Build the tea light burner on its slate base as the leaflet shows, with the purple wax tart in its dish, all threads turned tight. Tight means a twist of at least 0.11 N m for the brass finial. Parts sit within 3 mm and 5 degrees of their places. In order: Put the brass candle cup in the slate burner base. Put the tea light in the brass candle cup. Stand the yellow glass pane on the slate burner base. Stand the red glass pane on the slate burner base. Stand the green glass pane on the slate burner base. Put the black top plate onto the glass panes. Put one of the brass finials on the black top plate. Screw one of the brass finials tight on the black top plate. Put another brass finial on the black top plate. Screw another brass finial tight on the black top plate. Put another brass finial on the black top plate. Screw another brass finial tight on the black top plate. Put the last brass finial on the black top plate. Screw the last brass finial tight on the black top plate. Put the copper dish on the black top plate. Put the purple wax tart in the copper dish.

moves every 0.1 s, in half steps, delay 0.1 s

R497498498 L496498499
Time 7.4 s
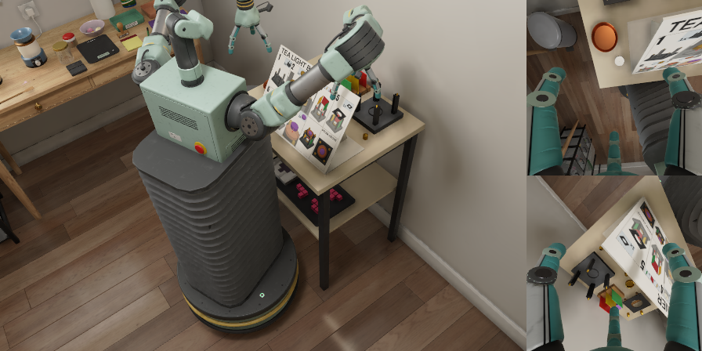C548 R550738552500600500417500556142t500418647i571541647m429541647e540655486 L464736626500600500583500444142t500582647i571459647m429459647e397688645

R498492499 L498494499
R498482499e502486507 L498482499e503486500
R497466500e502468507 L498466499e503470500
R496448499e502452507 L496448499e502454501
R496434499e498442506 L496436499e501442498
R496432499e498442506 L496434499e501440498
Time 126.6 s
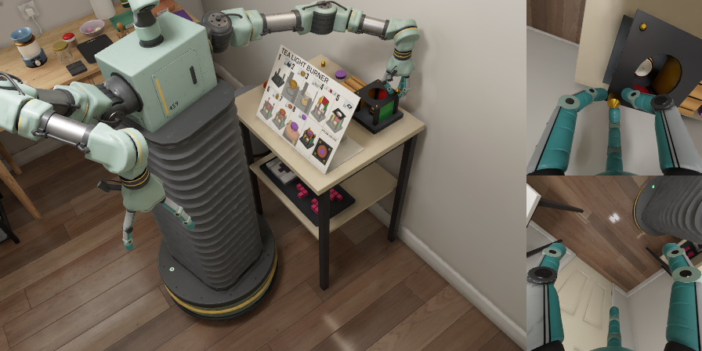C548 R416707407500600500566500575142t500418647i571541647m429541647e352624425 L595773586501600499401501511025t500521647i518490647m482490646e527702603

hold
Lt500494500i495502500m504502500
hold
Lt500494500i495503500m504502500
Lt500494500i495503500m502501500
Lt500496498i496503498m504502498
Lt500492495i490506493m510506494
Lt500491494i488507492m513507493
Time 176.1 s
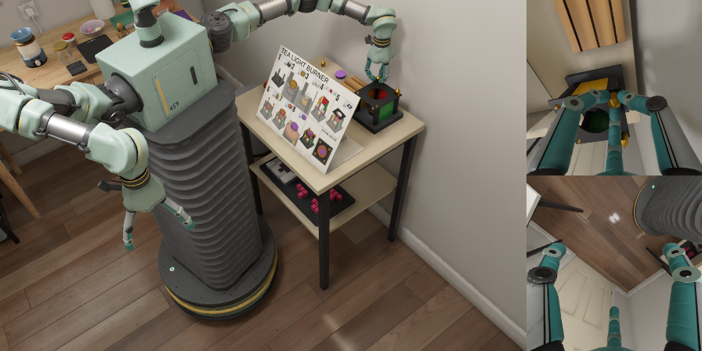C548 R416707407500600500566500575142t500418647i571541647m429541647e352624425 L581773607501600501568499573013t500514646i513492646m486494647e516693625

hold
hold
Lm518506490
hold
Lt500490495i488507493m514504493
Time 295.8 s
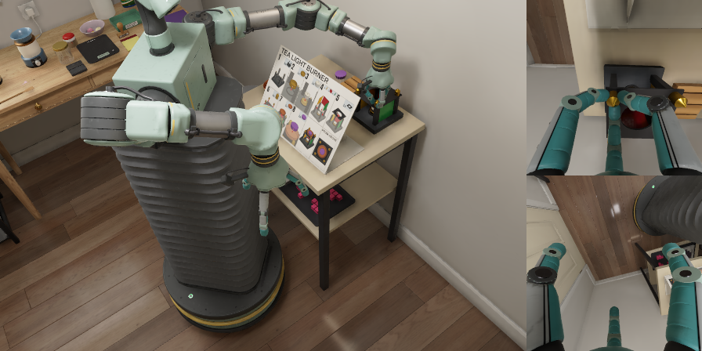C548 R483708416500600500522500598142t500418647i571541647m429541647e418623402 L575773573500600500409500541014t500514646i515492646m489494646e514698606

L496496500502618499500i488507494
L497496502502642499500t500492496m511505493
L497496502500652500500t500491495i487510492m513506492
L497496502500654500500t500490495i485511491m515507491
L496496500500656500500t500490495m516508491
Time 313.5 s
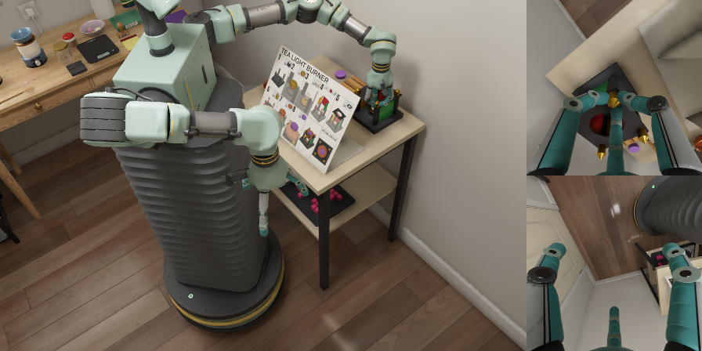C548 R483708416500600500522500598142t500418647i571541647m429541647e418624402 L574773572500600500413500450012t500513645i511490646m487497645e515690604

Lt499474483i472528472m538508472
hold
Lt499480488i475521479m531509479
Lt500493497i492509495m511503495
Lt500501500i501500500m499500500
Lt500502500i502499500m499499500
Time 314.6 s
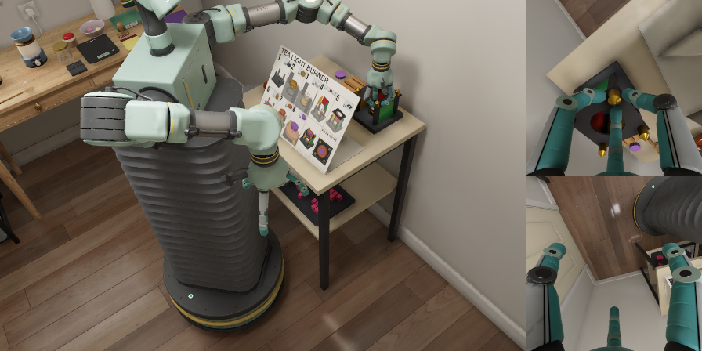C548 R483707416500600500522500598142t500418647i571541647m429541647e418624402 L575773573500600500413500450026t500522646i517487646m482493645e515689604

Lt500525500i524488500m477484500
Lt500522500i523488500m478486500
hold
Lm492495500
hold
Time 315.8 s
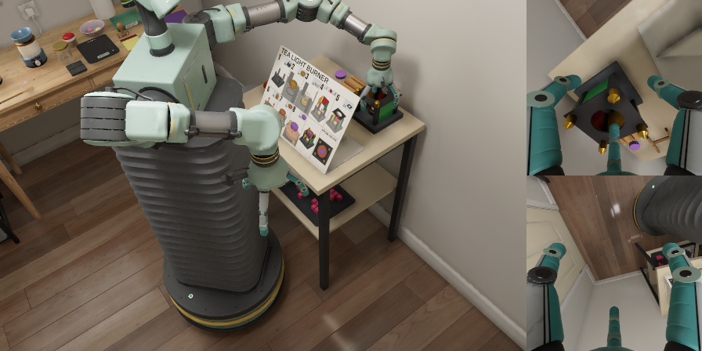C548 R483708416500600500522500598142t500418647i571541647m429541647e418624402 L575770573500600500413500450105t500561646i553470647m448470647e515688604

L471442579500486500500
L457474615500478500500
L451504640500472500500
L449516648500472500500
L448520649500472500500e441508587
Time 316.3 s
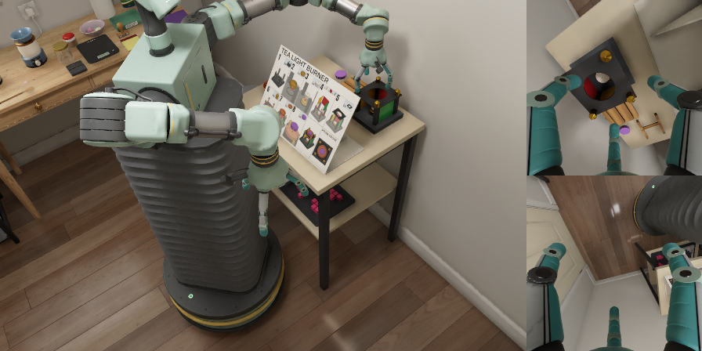C548 R483707416500600500522500598142t500418647i571541647m429541647e418624402 L569761589500600500419500441106t500561646i553470647m448470647e508681619

L445520648500472500500e439508581
L437520643500470500500
L427522638500470500500
L412524628500468500500
L397524616500468500500
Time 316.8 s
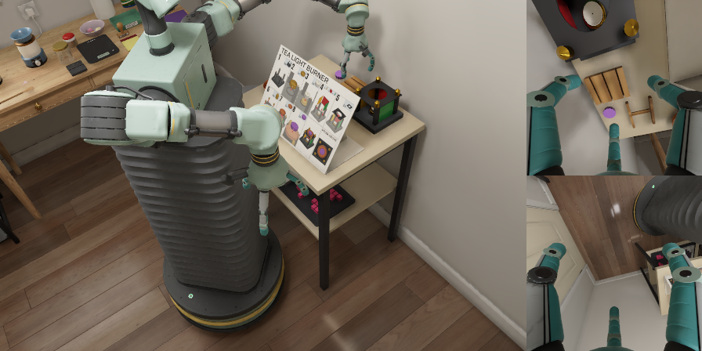C548 R483707417500600500522500598142t500418647i571541647m429541647e418624402 L559765617500600500431500427106t500561646i553470647m448470647e493683638

L380524596500466500500
L365524575501466502500
L353524552501468502500
L347522532501470502500
L343520518500470500500
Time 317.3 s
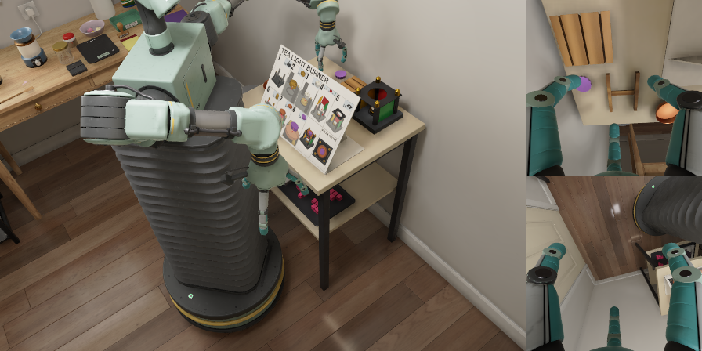C548 R483707417500600500522500598142t500418647i571541647m429541647e418624402 L536771639500600500451500413106t500561646i553470647m448470647e469687655

L342520509500472500500e355530539
L343520507500472500500e352534529
L343522504500472500500
L350530504498472501500
L362540504498476501500e378520499
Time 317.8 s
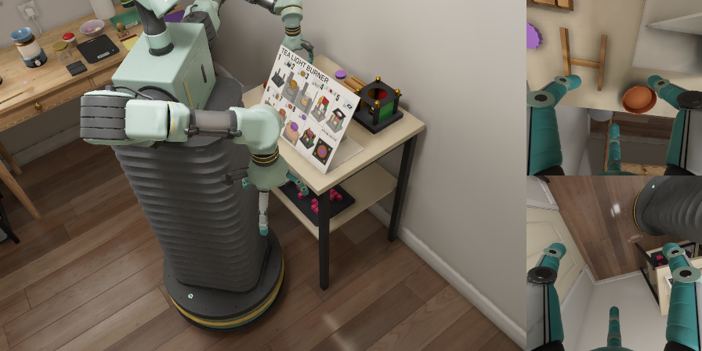C548 R483707417500600500522500598142t500418647i571541647m429541647e418624402 L501776643500600500472500404106t500561646i553470647m448470647e438693664

L399548503498482501500e418516496
L436550502500488500500e457516495
L469536500e489510497
Le499508498
hold
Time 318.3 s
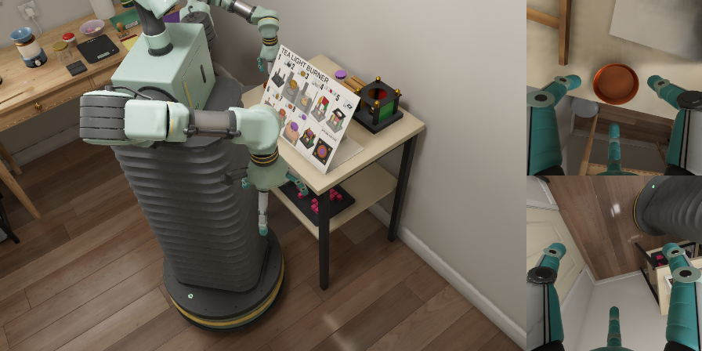C548 R483707417500600500522500598142t500418647i571541647m429541647e419624402 L481786644500600500484500401106t500561646i553470647m448470647e421697664

hold
hold
hold
hold
L499498498
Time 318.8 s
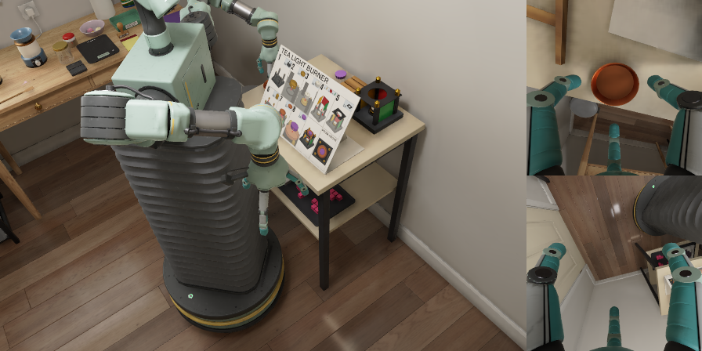C548 R483707417500600500522500598142t500418647i571541647m429541647e419624402 L481787644500600500484500401106t500561646i553470647m448470647e420697663

hold
hold
hold
L498514497e520492502
L497532495e534490503
L497546495e547484504
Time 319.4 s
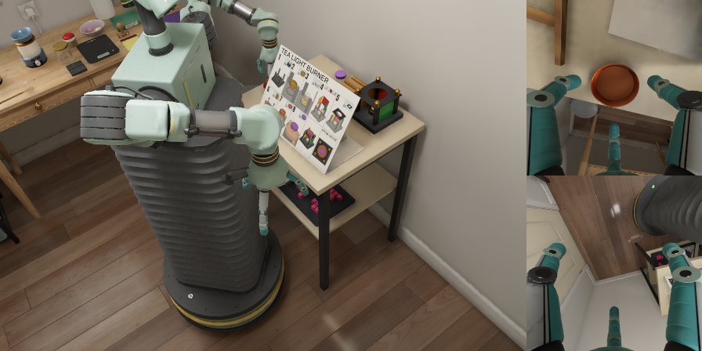C548 R483707417500600500522500598142t500418647i571541647m429541647e419624402 L481788644500600500484500401106t500561646i553470647m448470647e421697664

L498550497e553486503
L497548499e555484502
L497540499500500500500e549488500
L497524499e537494499
L497510499
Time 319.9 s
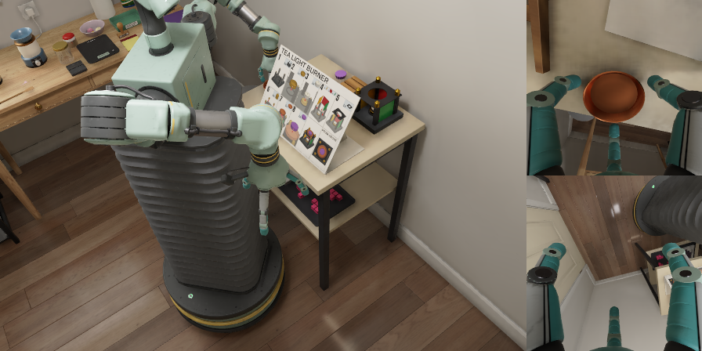C548 R483707417500600500522500598142t500418647i571541647m429541647e419624402 L481798643500600500484500401106t500561646i553470647m448470647e431694664

hold
hold
hold
Lt500494500i496502500m504502500
hold
Li496502500m504502500
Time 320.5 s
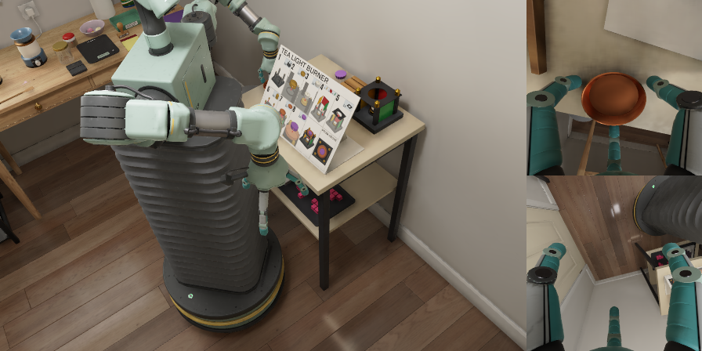C548 R483707417500600500522500598142t500418647i571541647m429541647e419624402 L481799643500600500484500401101t500558646i551471647m449471647e433693664

Li496502500m504502500
Li496502500m504502500
Lt500499500i496502500m504503500
Lt500497500i496502500m504503500
Lt500497500i496502500m504503500
Lt500496500i500500499m499499500
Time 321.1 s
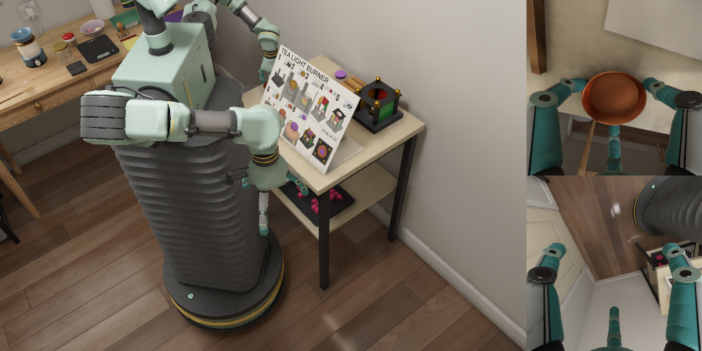C548 R483707417500600500522500598142t500418647i571541647m429541647e419624402 L481799643500600500484500401090t500554646i545474647m455474647e432693664

Lt500499500i499501500m501500500
Lt500494500i492505499m509505499
Lt500489499i484509498m516510497
Lt500486499i481511497m519511497
Li482510497
L501484497
L505460497e497480502
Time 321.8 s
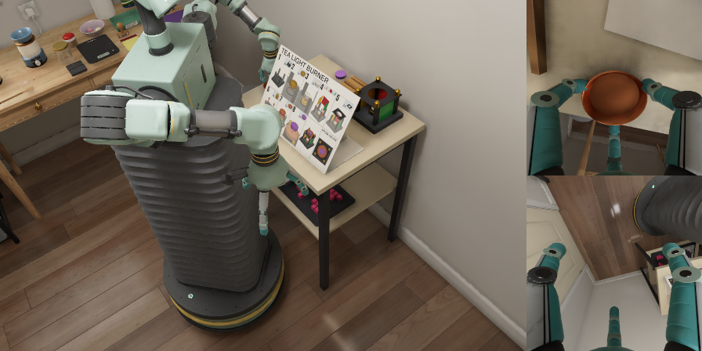C548 R483707417500600500522500598142t500418647i571541647m429541647e419624402 L481799643500600500484500401084t500551647i543475646m457475646e433693664

L527440491500498500500e513472502
L563432480500496500500e541480498
L600434468500494500500
L622440461500492500500
L630442461500492500500
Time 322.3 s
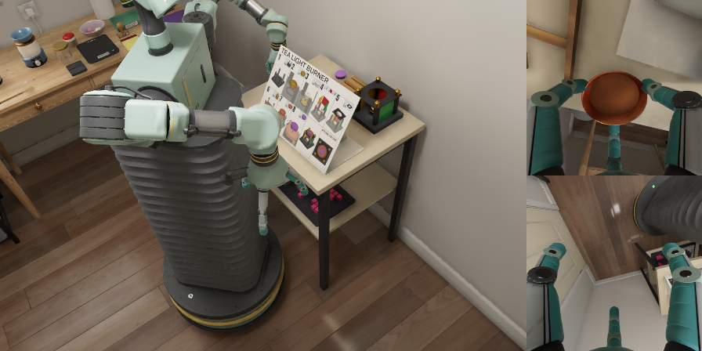C548 R483707417500600500522500598142t500418647i571541647m429541647e419624402 L492788640500600500487500401084t500551647i543475646m457475646e437690664

L630444461500492500500
L628444457500492500500
L625444455502492499500
L623444449502490499500
L623444444502490499500e614488452
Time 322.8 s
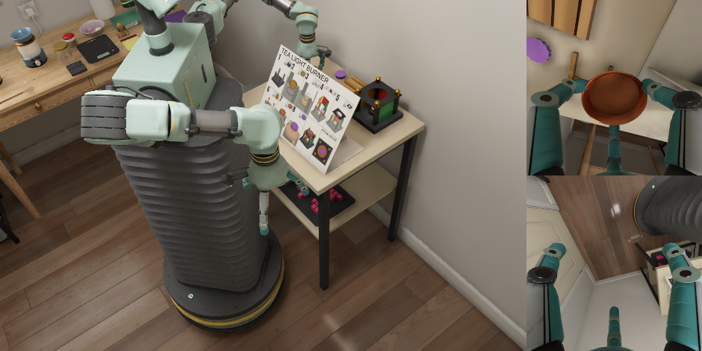C548 R483707417500600500522500598142t500418647i571541647m429541647e418624402 L519777632500600500492500400084t500551647i543475646m457475646e458690659

L620444436500492500500e616482444
L617442431499492498500
L614442426499492498500
L609442422502492499500
L606444417502492499500
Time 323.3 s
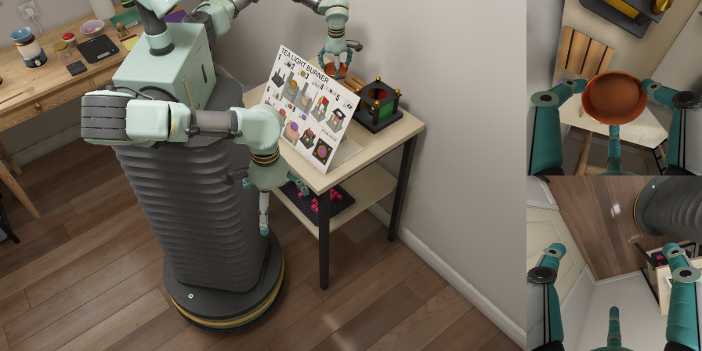C548 R483707417500600500522500598142t500418647i571541647m429541647e418624402 L545766618500600500499500400084t500551647i543475646m457475646e481687648

L603444412502492499500
L602444410499492498500
L601446408499492498500
L596468411499492498500
L588506418502492499500
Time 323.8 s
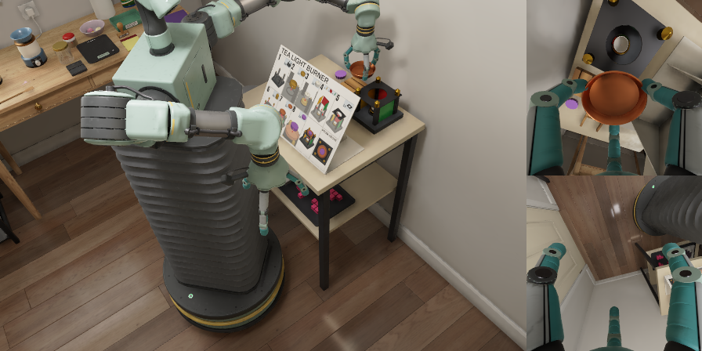C548 R483707417500600500522500598142t500418647i571541647m429541647e418624402 L567756600500600500505500400084t500551647i543475646m457475646e501683629

L567540436502494499500
L542556461
L517550482
hold
hold
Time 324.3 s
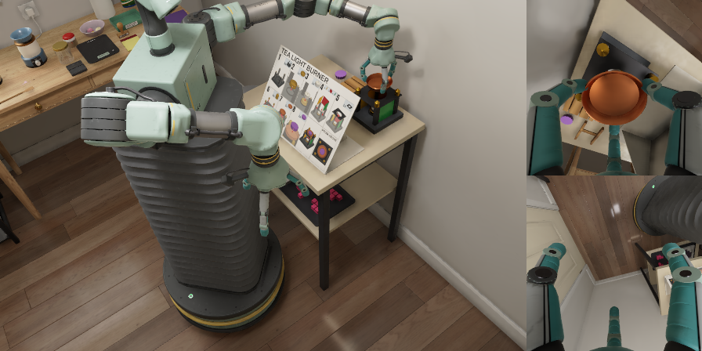C548 R483708416500600500522500598142t500418647i571541647m429541647e418624402 L579764590500600500508500400084t500551647i543475646m457475646e512688611

L496500500
hold
hold
L497496499
hold
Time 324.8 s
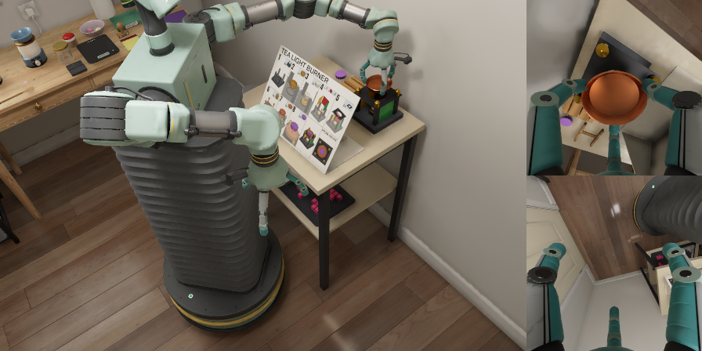C548 R483707416500600500522500598142t500418647i571541647m429541647e418624402 L578765590500600500508500400084t500551647i543475646m457475646e512690611

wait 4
L496496500
hold
hold
hold
L496512500498498501500
L494528501
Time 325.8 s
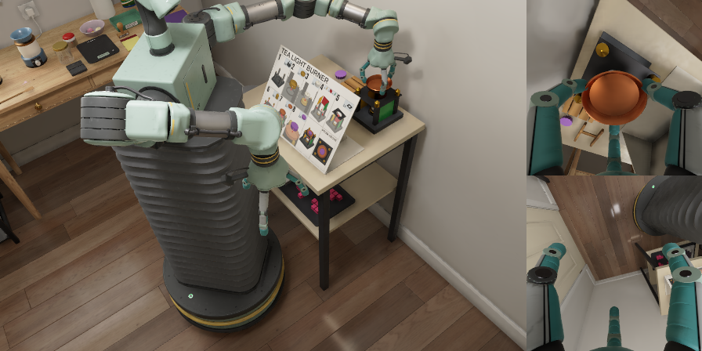C548 R483707416500600500522500598142t500418647i571541647m429541647e418624402 L578765590500600500508500400084t500551647i543475646m457475646e512689611

L494538501
L494534501
L496524500
L496518500
hold
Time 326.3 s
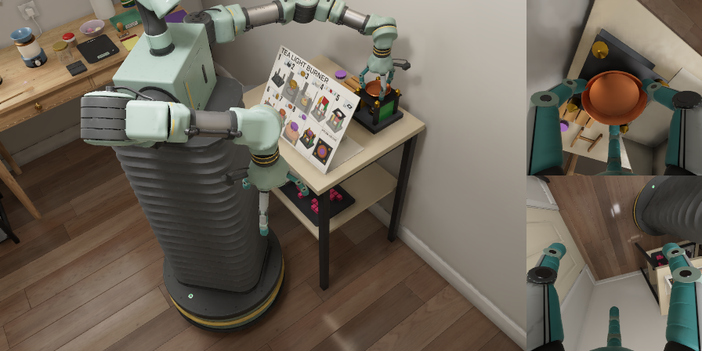C548 R483707416500600500522500598142t500418647i571541647m429541647e418624402 L578772590499600500509500400084t500551647i543475646m457475646e512693610

L497502499
Lt500487498m517511497
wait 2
Lt500490499i487508499m513508499
Lt500497500i496503500m504503500
Lt500501500i501500500m499500500
Lt500502500i502499500m499499500
Lt500503500i503498500m498498500
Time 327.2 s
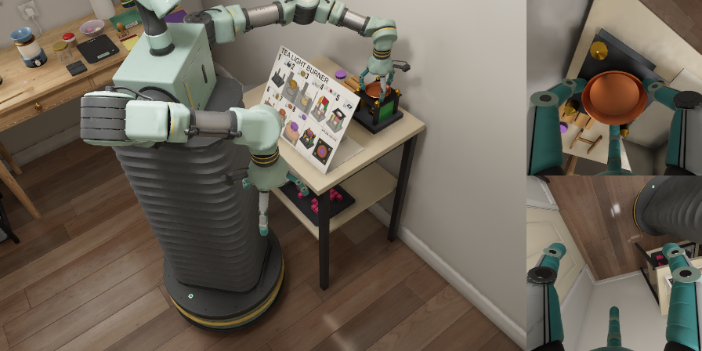C548 R483707416500600500522500598142t500418647i571541647m429541647e418624402 L578773590499600500509500400088t500553646i545474647m455475647e512694610

Lt500504500i503498500m497498500
Lt500504500i504498500m495497500
Lt500502500m496498500
Lm498499500
hold
L496494500
L496478500
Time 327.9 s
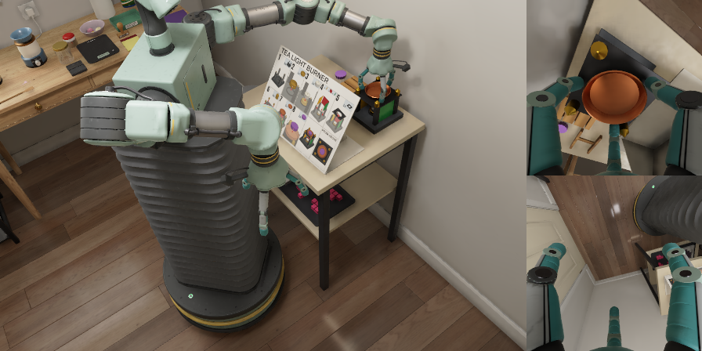C548 R483707416500600500522500598142t500418647i571541647m429541647e418624402 L578773590500600500509500400098t500557646i549472647m451472647e512694610

L496458500
L497444499
L496442500
L497458499
hold
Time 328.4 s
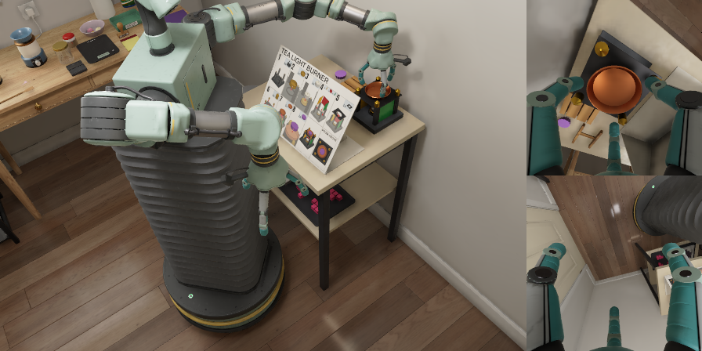C548 R483707416500600500522500598142t500418647i571541647m429541647e418624402 L578765590500600500509500400098t500557646i549472647m451472647e512690611

hold
hold
hold
L481484511500482500500t500491500i493504500m507504500
L461476524500462500500t500487500i490506500m510506500
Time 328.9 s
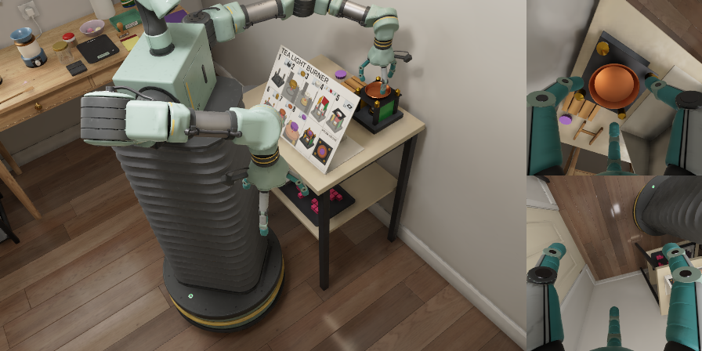C548 R483707416500600500522500598142t500418647i571541647m429541647e418624402 L578763590500600500509500400097t500557646i549472647m451472647e512688611

L430484547500428500500i490506500m510506500
L405502563500402500500t500489500i490506500m510506500
L390520576500384500500t500498500i497502500m503502500
L387530580500376500500t500493499i491505498m509505498
L399532585500374500500t500499500i499500500m501500500
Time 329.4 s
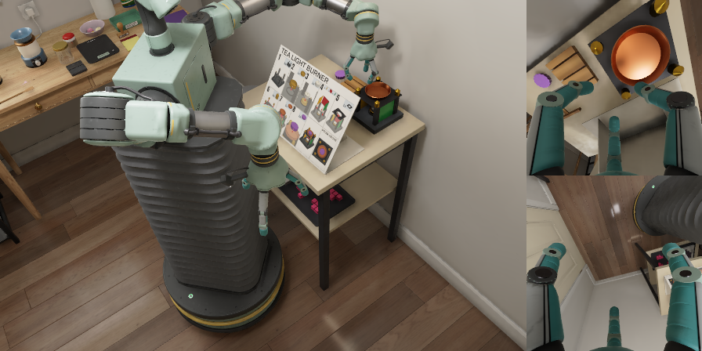C548 R483707416500600500522500598142t500418647i571541647m429541647e418624402 L564762599500600500556500417068t500541647i537479647m463479647e502687629

L414534590500372500500t500494499i493504499m507504499
L433534597498372501500t500499501i500500501m500500501
L451534605498372501500t500496499i494503499m506503499
L472532613500372500500t500501501i501499501m499499501
L491532620501372502500e479512515
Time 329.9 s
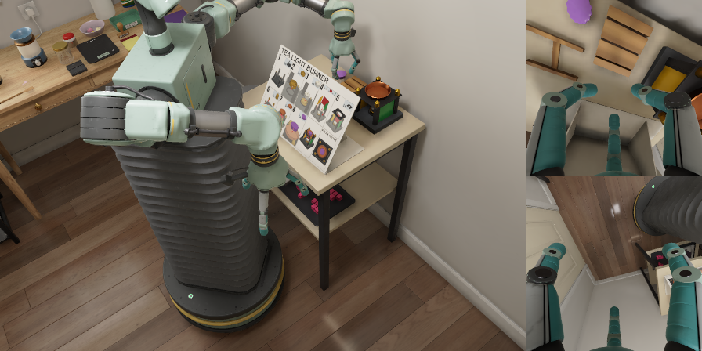C548 R483707417500600500522500598142t500418647i571541647m429541647e418624402 L547771621500600499600500503055t500536646i530482646m470482646e485692645

L509532626501374502500
L521536630501374502500t500501500
L526544627502380499500i501500500
L527554617502390499500
L518556587502418499500
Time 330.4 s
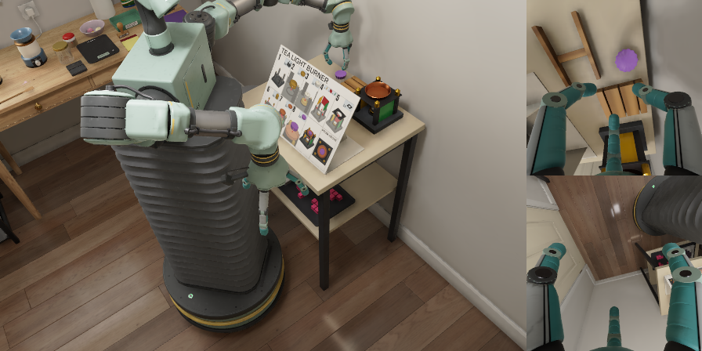C548 R483707417500600500522500598142t500418647i571541647m429541647e418624402 L549778645499600499566501575059t500538647i532481647m468481647e483695646

L510554555502450499500
L503536524502476499500
hold
L498502501
hold
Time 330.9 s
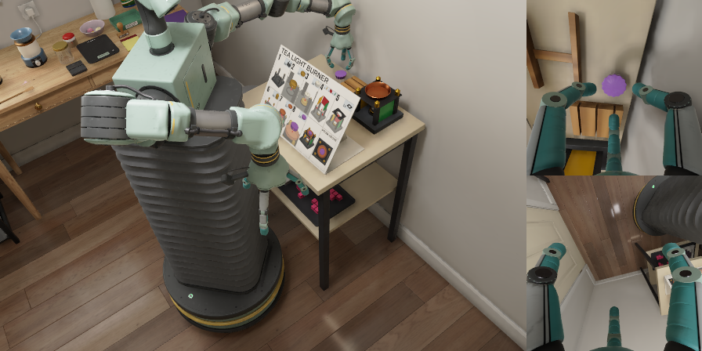C548 R483707417500600500522500598142t500418647i571541647m429541647e418624402 L552788657500600499532501595060t500538647i533481647m468481647e488703640

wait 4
L498496497
hold
L498494497
hold
hold
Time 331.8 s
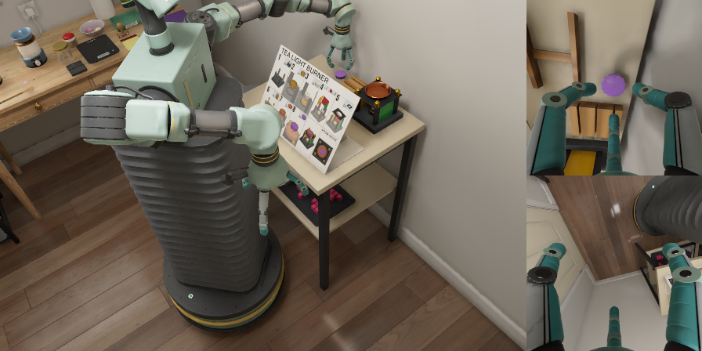C548 R483707417500600500522500598142t500418647i571541647m429541647e418624402 L553788657500600500533500595060t500538647i533481647m468481647e489703640

hold
L496514498
L495532496
L495548496
L495552496
L498546497501500497500
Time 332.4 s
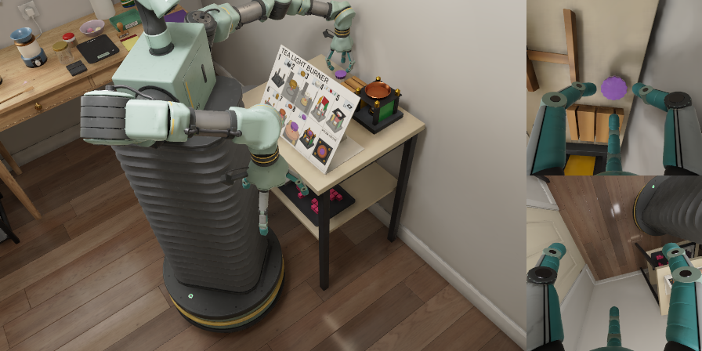C548 R483707417500600500522500598142t500418647i571541647m429541647e418624402 L552792657500600500533500595060t500538647i533481647m468481647e490706639

L496538498
L497524499
hold
hold
hold
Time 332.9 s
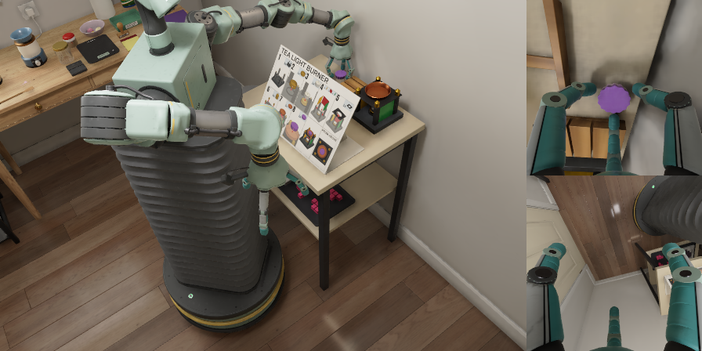C548 R483707417500600500522500598142t500418647i571541647m429541647e418624402 L552800657500600500533500595060t500538647i533481647m468481647e491711635

hold
Lt500495500i495503500m505503500
hold
Lt500495500i495503500m505503500
Lt500495500i495503500m505503500
Lt500495500i495503500m505503500
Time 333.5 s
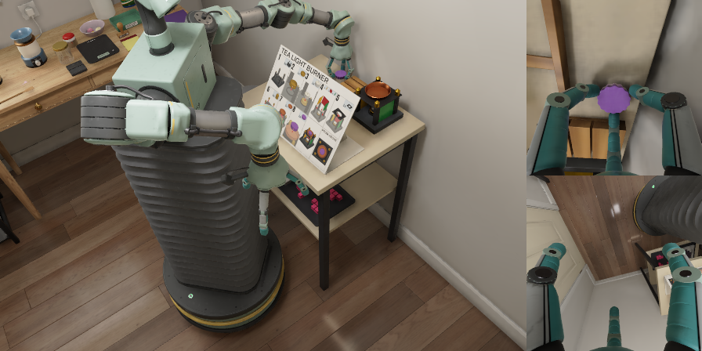C548 R483707417500600500522500598142t500418647i571541647m429541647e418624402 L552801656501600500533500594048t500533647i528484647m473484647e492711635

Lt500495500i495503500m505503500
Lt500497499i496502498m504503498
Lt500494497i491505496m509505496
Lt500491496i488507494m512507494
Li489506496
L496482498m511506496
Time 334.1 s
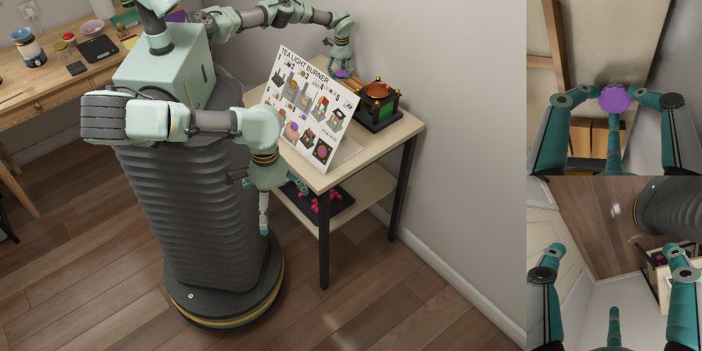C548 R483707417500600500522500598142t500418647i571541647m429541647e418624402 L552800656501600500533500595043t500530646i525486646m475486646e491711635

L496458498
L497422495i489506496
L499392491
L507380470
L519386439
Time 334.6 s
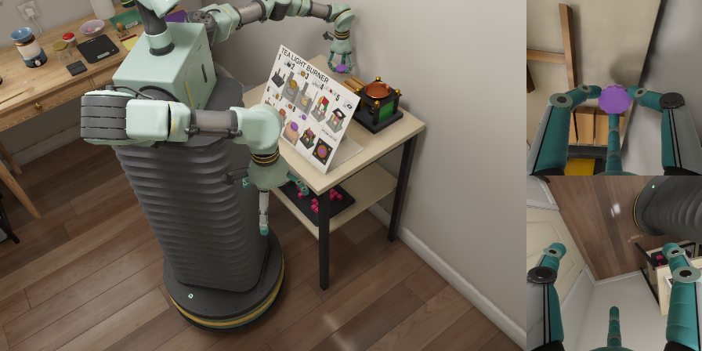C548 R483707417500600500522500598142t500418647i571541647m429541647e418624402 L553791656501600500533500594043t500530646i525486646m476485646e488704640

L532406406
L543428385
L547444373
L548452370
L547454369
